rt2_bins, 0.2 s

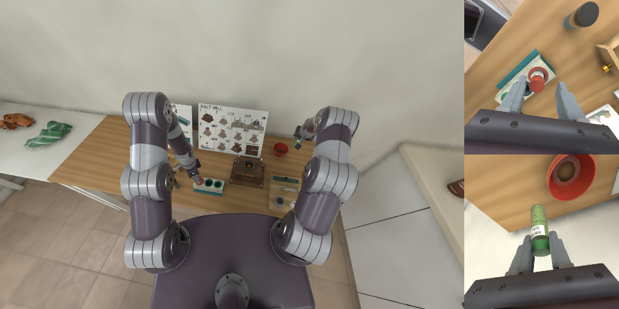R 596 -427 167, 46 -20 -87, 41 91 1, 29. L 394 177 124, 1 0 -100, 91 42 0, 51. Base. Camera 15 -5 857, 57 -2 -82, -4 -100 0

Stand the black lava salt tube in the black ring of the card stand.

0 104 153 140 127 128 134 214 129 157 132 128 127 128 106 128 128 128
